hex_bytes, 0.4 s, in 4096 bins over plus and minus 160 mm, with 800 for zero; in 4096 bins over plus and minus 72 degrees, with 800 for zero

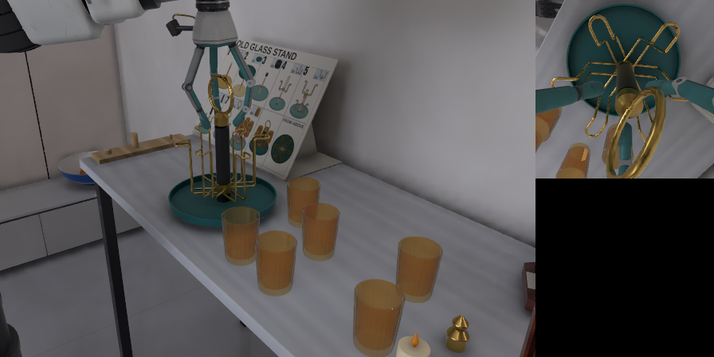R -88 293 923, 3 100 2, 74 -4 67, 50, tips 0 -31 199, 28 16 199, -26 16 199. Base. Camera 482, 0 41 91, 100 -1 0

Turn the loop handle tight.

7F280E6668008008008958007178018C28677FF73F86F801800800800
